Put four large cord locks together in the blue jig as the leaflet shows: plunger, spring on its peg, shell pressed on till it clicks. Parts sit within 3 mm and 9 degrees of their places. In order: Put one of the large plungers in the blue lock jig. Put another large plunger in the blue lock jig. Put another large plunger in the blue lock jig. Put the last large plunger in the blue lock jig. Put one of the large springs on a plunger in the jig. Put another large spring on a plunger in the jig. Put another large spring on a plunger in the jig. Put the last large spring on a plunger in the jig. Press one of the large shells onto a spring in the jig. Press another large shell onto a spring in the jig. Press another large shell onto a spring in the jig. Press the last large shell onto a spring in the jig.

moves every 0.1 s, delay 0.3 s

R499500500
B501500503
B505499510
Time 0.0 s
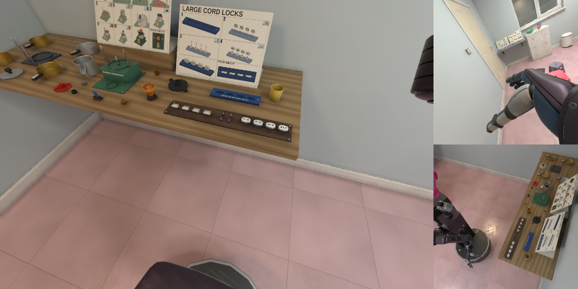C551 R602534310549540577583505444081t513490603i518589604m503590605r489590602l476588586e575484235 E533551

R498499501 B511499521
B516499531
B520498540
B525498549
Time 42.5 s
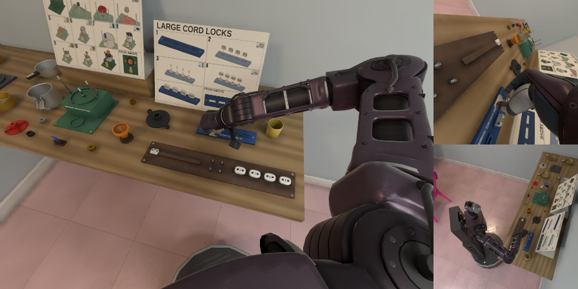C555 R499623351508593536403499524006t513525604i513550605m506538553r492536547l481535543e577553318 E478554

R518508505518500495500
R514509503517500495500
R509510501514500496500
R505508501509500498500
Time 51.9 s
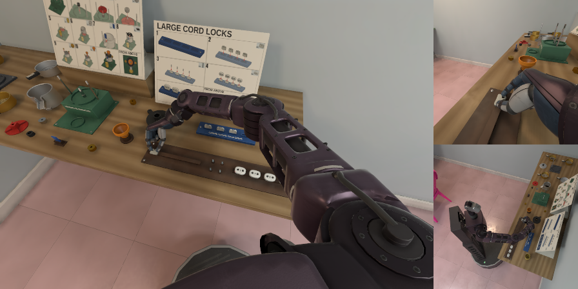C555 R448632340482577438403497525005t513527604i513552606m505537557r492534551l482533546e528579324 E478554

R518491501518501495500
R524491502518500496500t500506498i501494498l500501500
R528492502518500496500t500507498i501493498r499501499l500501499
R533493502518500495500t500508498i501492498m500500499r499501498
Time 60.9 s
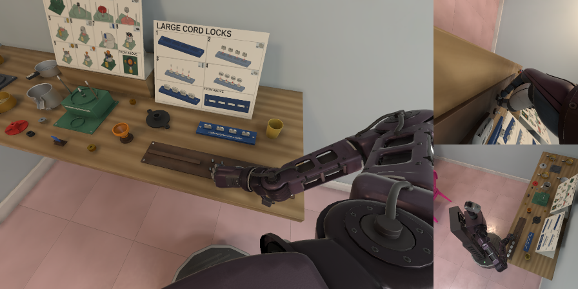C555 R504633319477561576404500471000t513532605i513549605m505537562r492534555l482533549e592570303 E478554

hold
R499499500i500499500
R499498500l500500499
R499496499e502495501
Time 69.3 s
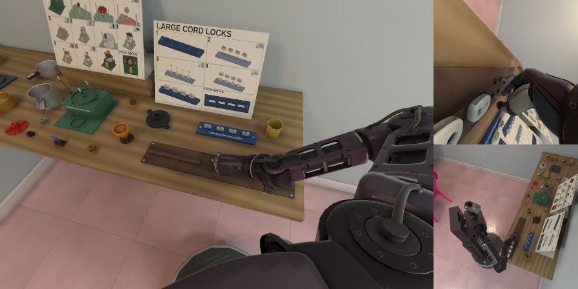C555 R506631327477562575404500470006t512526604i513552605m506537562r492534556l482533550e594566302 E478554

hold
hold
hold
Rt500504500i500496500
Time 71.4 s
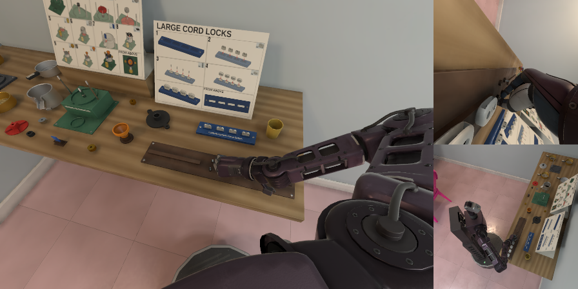C555 R506633327477562575404500471000t512531605i514546605m506537561r492534554l482533549e593568303 E478554

R499494499
R499491499
R499489500
R499488507501503499500
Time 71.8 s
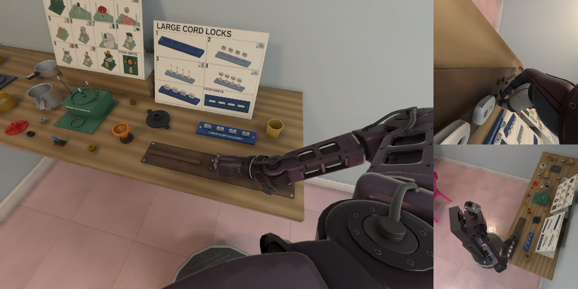C555 R506632327477562575404500470000t512531605i514546605m506537560r492534554l482533549e593567303 E478554

R497486519501510500500e495493508
R496486533501515500500
R496487545501517500500
R495490550502517500500
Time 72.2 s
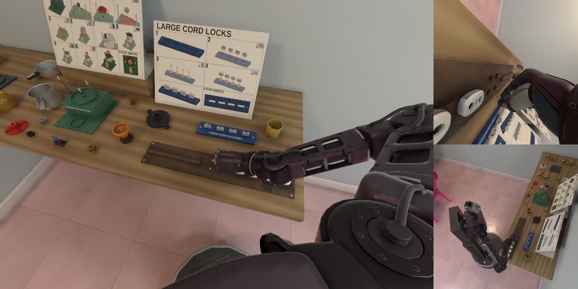C555 R506627329480561576403500474000t512531605i514546605m506537560r492534554l482533549e594565302 E478554

R495494551502517500500
R496500545502515500500e478500518
R496507535501513500500
R497508521501509500500
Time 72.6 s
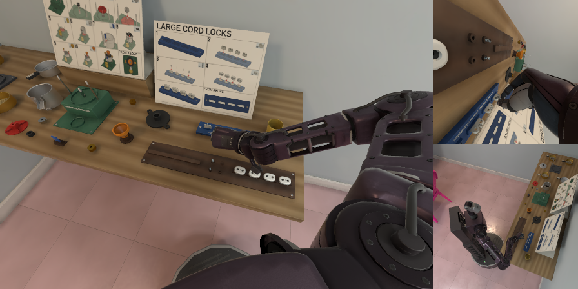C555 R505623349499560580400500499000t512531605i514546605m506537560r492534554l482533549e588563309 E478554

R499505508
hold
hold
hold
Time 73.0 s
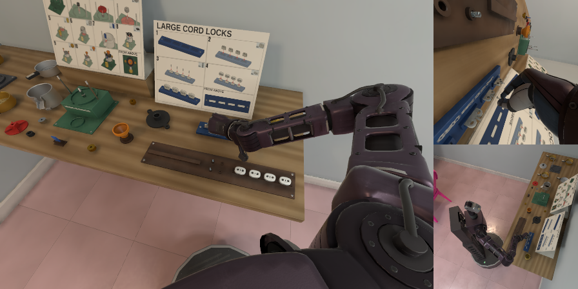C555 R504625362512559580401500515000t512531605i514546605m506537560r492534554l482533549e580564315 E478554

hold
hold
hold
R500499498
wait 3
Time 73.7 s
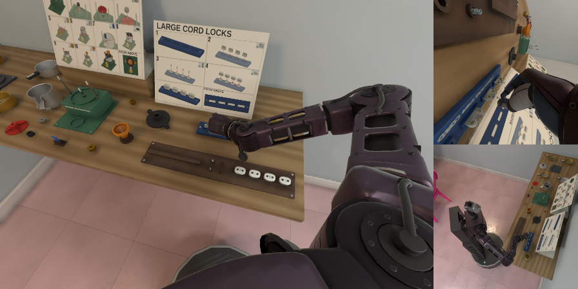C555 R504625362512559580401500515000t512531605i514546605m506537560r492534554l482533549e579565315 E478554

R499502500500500502500
R499503499500500504500
R500503499
R500502499
R499501500
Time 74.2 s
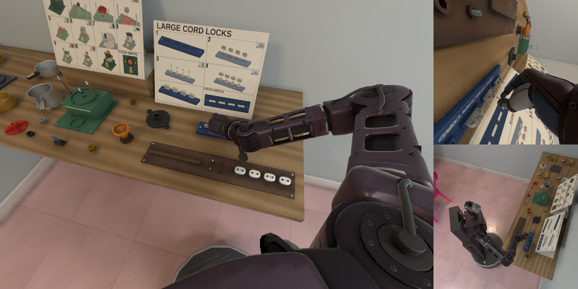C555 R504625362511559580401499515000t512531605i514546605m506537560r492534554l482533549e580565315 E478554

hold
R499500499
R499500498
hold
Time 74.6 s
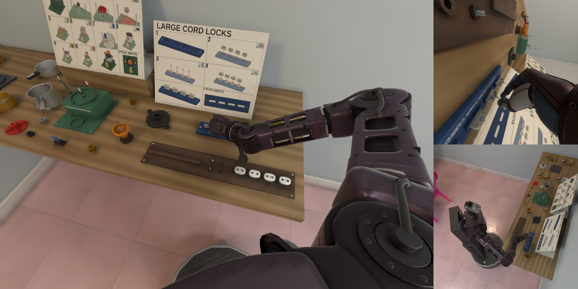C555 R504626362510559580401497515000t512531605i514546605m506537560r492534554l482533549e580566314 E478554

R500500499
hold
R500500500
R500501500
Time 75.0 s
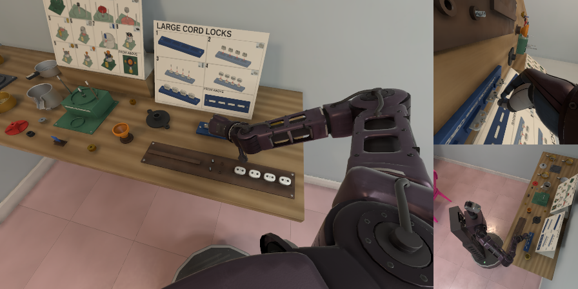C555 R504627362510559580401497515000t512531605i514546605m506537560r492534554l482533549e580566314 E478554

R499502500
R499502499
R499502499
hold
hold
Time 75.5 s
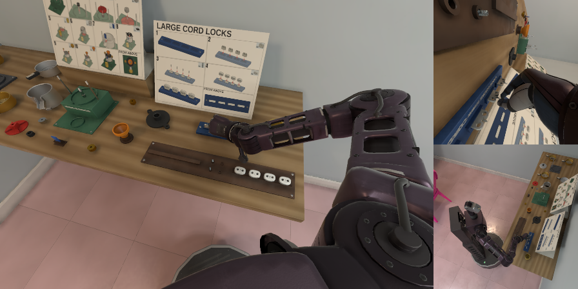C555 R504627362510559580401497515000t512531605i514546605m506537560r492534554l482533549e580567314 E478554

hold
Rt500501500i500499500
Rt501500500i500499500
Rt500498500i500502500
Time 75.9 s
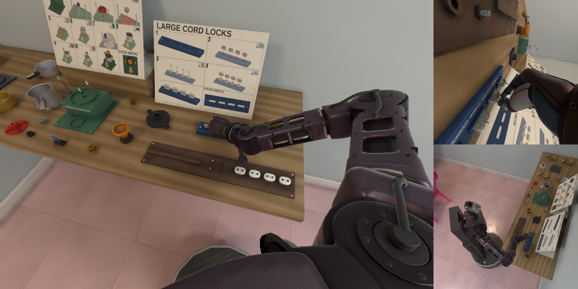C555 R504628362510559580401497515000t512531605i514546605m506537560r492534554l482533549e580567314 E478554

Rt500495500i500504500
Ri500505500
Ri499504500m500500501r500500501
Rl500500501
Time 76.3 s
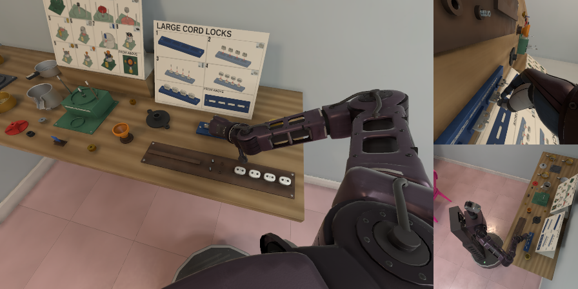C555 R504628362510559580401497515000t513530605i514547605m506537560r492534554l482533549e580567314 E478554

Rm500500501
Ri500501500m500500501
hold
R499498499
R499496499m500500501
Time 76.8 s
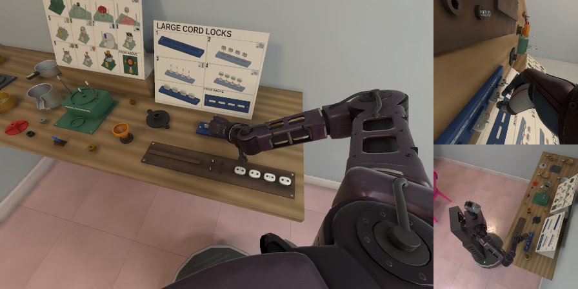C555 R504628362510559580401497515006t512526605i513552605m506537561r492534555l482533550e580567314 E478554

R500493499500499500500
R500489500499495500500
R499488493499492499500
R497491482500490499500
R495494470500489499500
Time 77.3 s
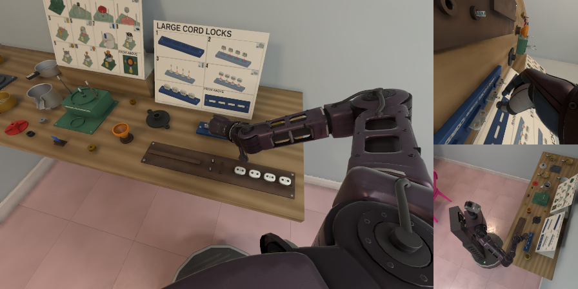C555 R504626362509559580401497513006t512526605i513552605m506537562r492534555l482533550e580566314 E478554

R493497460499488499500
R491501454499488499500
R490504451500489499500e505504496
R490507451500489499500e501506498
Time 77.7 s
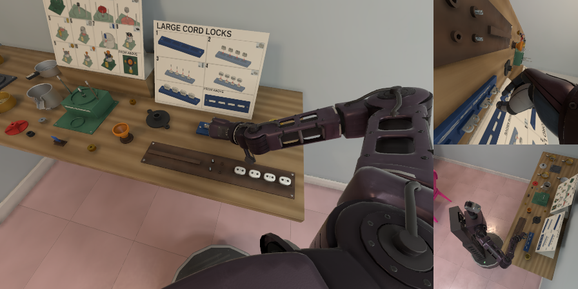C555 R503622353497560580400498498006t512526605i513553605m506537563r492534555l482533550e584563312 E478554

R490509454499488499500
R492511461499489499500
R495514470499491499500
R496511482499494499500
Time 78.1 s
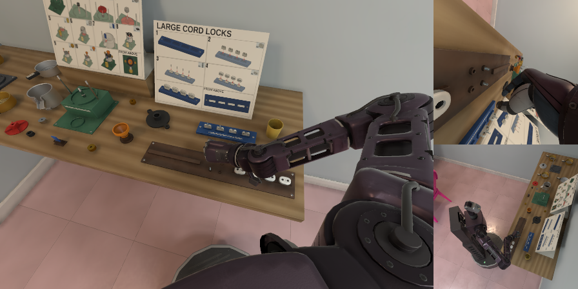C555 R498625332485560578402499481006t512526605i513553605m506537563r492534555l482533550e586565310 E478554

R498506492
R499501498
hold
hold
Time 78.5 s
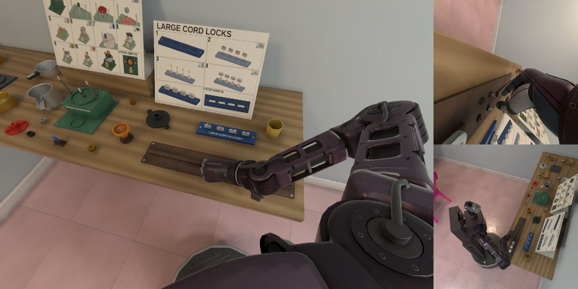C555 R496629321477562575405501470006t512526605i513553605m506537563r492534555l482533550e586569309 E478554

R499504500
R499507500
R499508500
R499506500
R499504499
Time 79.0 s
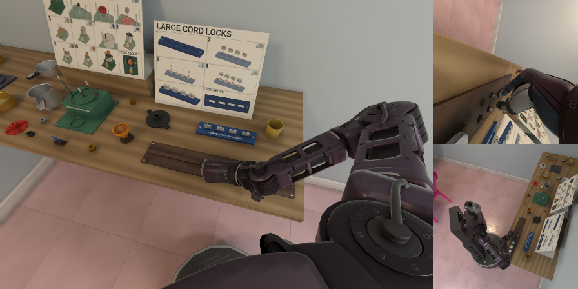C555 R496630321477562575405500470006t512526605i513553605m506537563r492534555l482533550e585570309 E478554

R499503499
hold
hold
hold
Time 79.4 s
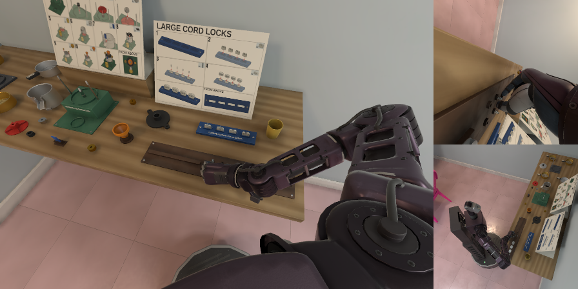C555 R496633321477562575405500470006t512526605i513553605m506537563r492534555l482533550e585572309 E478554

Rt500506500i500496500
hold
Ri500495500
Rt500503499i500498499m500500499
Rt500503499i500498499r500500499l500500499
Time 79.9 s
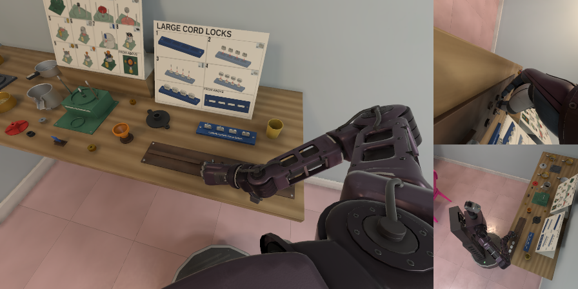C555 R496633321477562575405500470003t512529605i513551605m506537563r492534555l482533550e585572309 E478554

Rm500500498
hold
hold
R500498500
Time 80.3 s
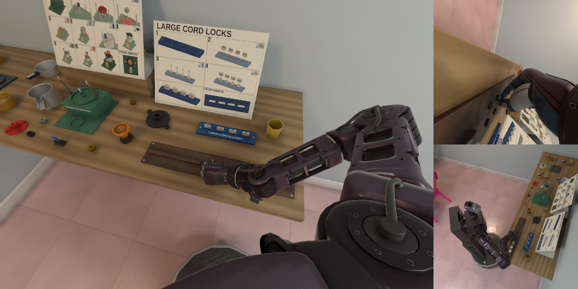C555 R496633321477562575405500470000t512532604i513548605m506537562r492534555l482533549e585572309 E478554

R500497500r500500499
R500495499
R499493499
R499491499
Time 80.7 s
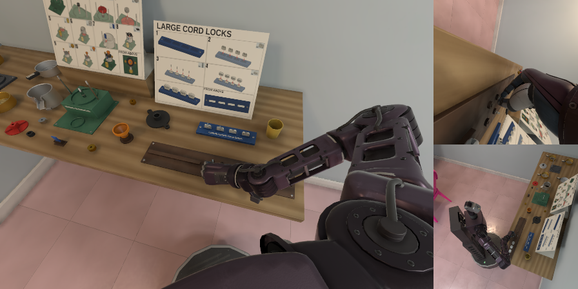C555 R496633321477562575405500470000t512532604i513548605m506537561r492534554l482533549e585572309 E478554

R500489501501501501500
R504488510501506501500
R509487521501510500500e505489499
R515488532501513500500e507486498
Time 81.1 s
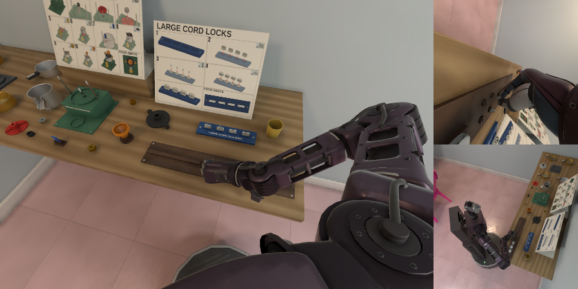C555 R496630321477562575405500470000t512533604i513548605m506537561r492534553l482533549e586570309 E478554

R519489539501513500500
R521491543501513500500
R522494544501513500500
R521498543501514500500
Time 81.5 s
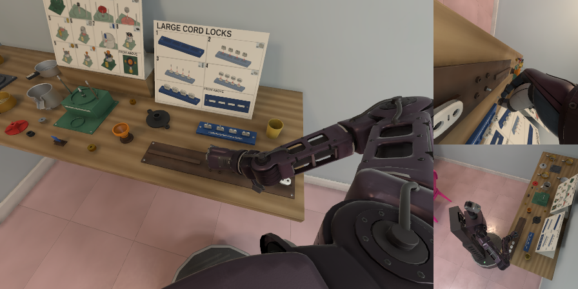C555 R502624332488561579401500485000t512533604i513548605m506537561r492534553l482533549e588566308 E478554

R519501539501513500500
R514505531502511499500
R510508522501509499500
R505505511501505500500
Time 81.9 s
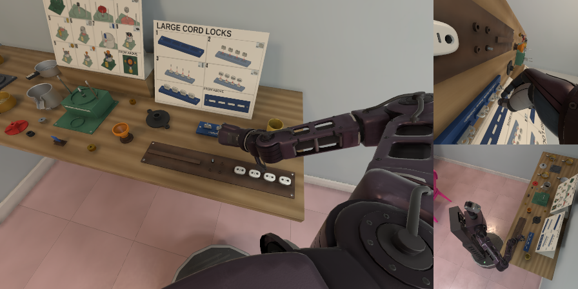C555 R512622351503560580400500505000t512533604i513548605m506537561r492534553l482533549e591562306 E478554

Rt501502500
R500500499
hold
hold
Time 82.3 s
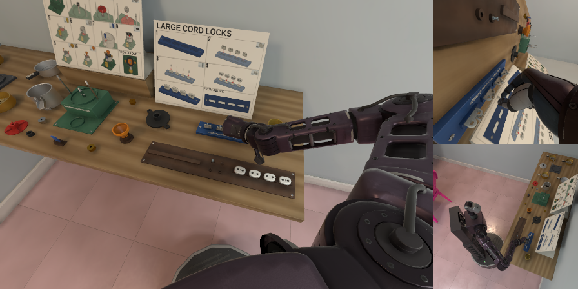C555 R516625359512559580401500515000t512533604i513548605m506537561r492534553l482533549e589563307 E478554

R499501499499500503500
R500503499499500505500t500501499
R500503500499500504500
R499502500
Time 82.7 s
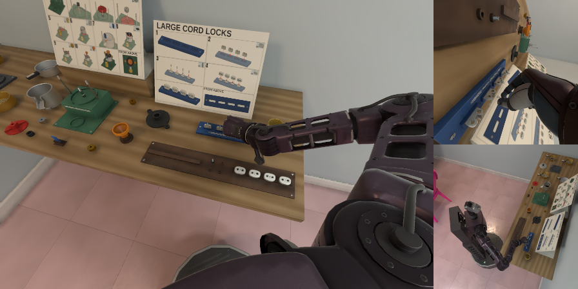C555 R516625359512559580401499515000t513533605i513548605m506537561r492534553l482533549e589563307 E478554

hold
hold
R499500499
hold
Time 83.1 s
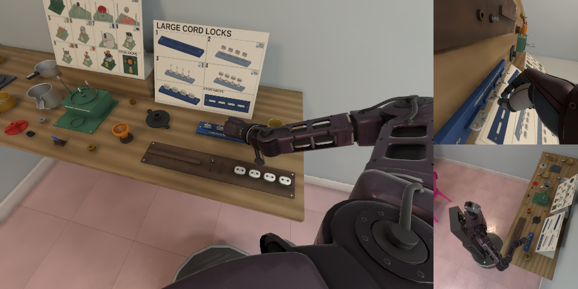C555 R516626359509561579401495515000t513532604i513548605m506537561r492534553l482533549e590564307 E478554

R500500498
hold
R500500500
hold
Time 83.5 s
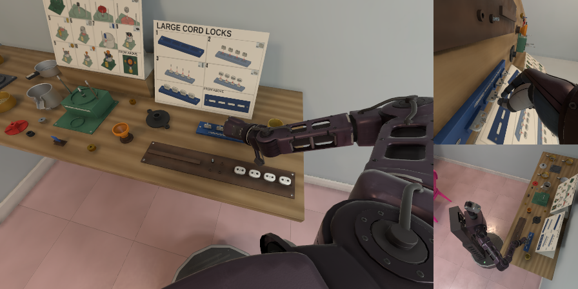C555 R516626359509560579401495515000t513532604i513548605m506537561r492534553l482533549e590564307 E478554

R499501500t499502500
R499502499
R499503499
R500503499t500502499
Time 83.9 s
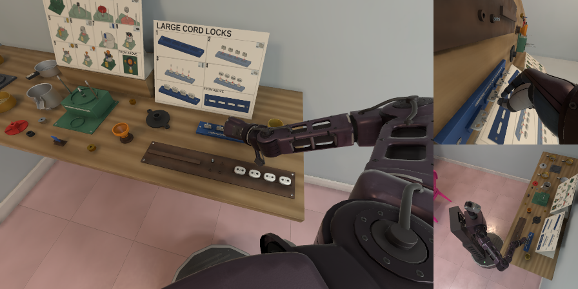C555 R516627359509560579401495515000t513532604i513548605m506537561r492534553l482533549e590564306 E478554

hold
Ri500498500
R499499500t501501500
hold
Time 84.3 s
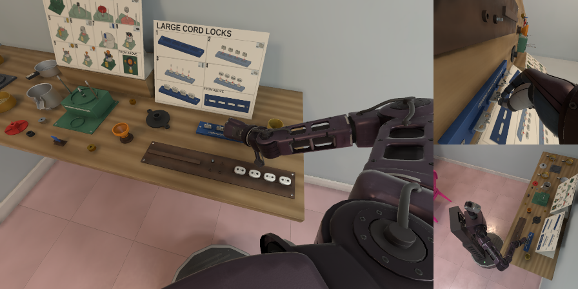C555 R516628359509560579401495515000t512533604i513548605m506537561r492534553l482533549e590565307 E478554

hold
hold
Rt500502499
Rt500501500i500499500
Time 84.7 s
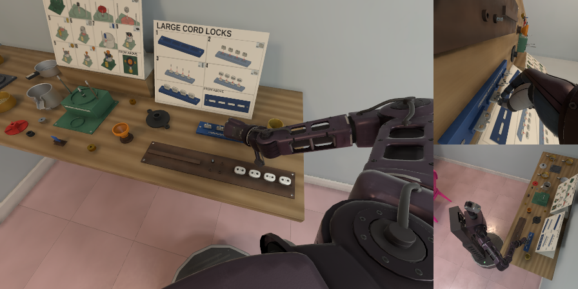C555 R516628359509560579401495515000t513532605i513548605m506537560r492534553l482533549e590565307 E478554

Rt500499500i500499500
Rt500498500i500502500
Rt500496500i499505500
Rt500496500
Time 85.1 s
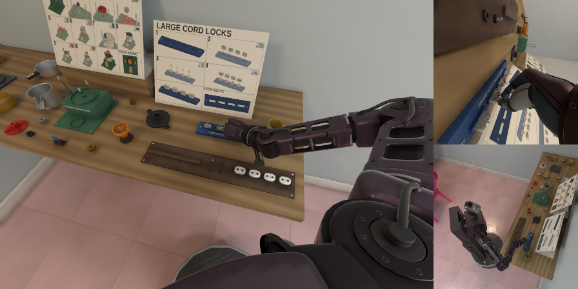C555 R516628359509560579401495515000t513532605i513548605m506537560r492534553l482533549e590565307 E478554

Rt500496500m500500501r500500501
Ri500501500l500500501
Rr500500502
Rm500500501
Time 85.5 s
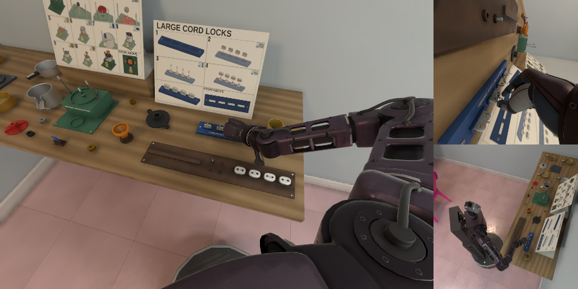C555 R516628359509560579401495515004t512528605i513552605m506537561r492534553l482533549e590565307 E478554

hold
R499498499
R499496499
R500493499500498500500
R500490499500494499500
R497489493500490498500
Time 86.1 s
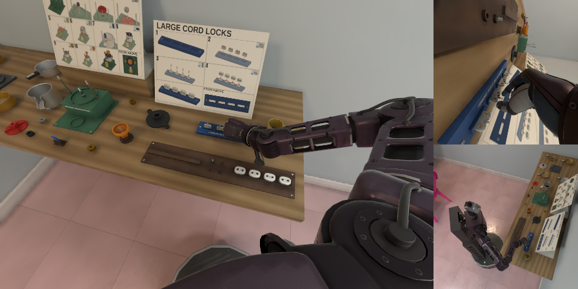C555 R516628359509560579401495515006t512527605i513552605m506537562r492534555l482533550e590565307 E478554

R490490483500488498500
R482494471500486499500e502494499
R477499461500486499500
R474503456500486498500
